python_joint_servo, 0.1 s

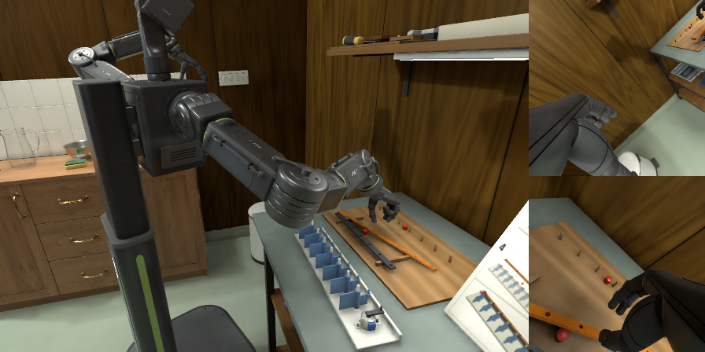R joints 6 70 -18 108 39 -61 53, 483 -433 872, 0 0 -100, 93 -36 0, 26, tips 12 20 104, 19 58 105, 5 59 105, -8 34 56, -17 33 50. L joints 56 129 -25 125 137 -69 -12, 292 359 1231, 0 0 -100, -90 43 0, 81, tips 13 10 103, 18 -89 104, 3 -90 105, -11 -90 102, -24 -88 86. Torso joints 730. Camera -208 -868 1310, 52 77 -36, 82 -58 -4
right.servo_j([0.109, 1.228, -0.314, 1.880, 0.683, -1.057, 0.923])
right.gripper.move(0.026)
right.move_thumb(0.012, 0.020, 0.104)
right.move_index(0.019, 0.058, 0.105)
right.move_middle(0.005, 0.059, 0.105)
right.move_ring(-0.008, 0.034, 0.056)
right.move_little(-0.017, 0.033, 0.050)
left.servo_j([0.971, 2.243, -0.436, 2.181, 2.386, -1.200, -0.204])
left.gripper.move(0.081)
left.move_thumb(0.013, 0.010, 0.103)
left.move_index(0.018, -0.089, 0.104)
left.move_middle(0.003, -0.090, 0.105)
left.move_ring(-0.011, -0.090, 0.102)
left.move_little(-0.024, -0.088, 0.086)
torso.move(0.730)

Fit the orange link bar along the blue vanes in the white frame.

right.servo_j([-0.055, 1.283, -0.251, 1.912, 0.581, -0.858, 0.999])
right.move_thumb(0.013, 0.020, 0.104)
right.move_ring(-0.008, 0.033, 0.056)
right.move_little(-0.018, 0.033, 0.049)
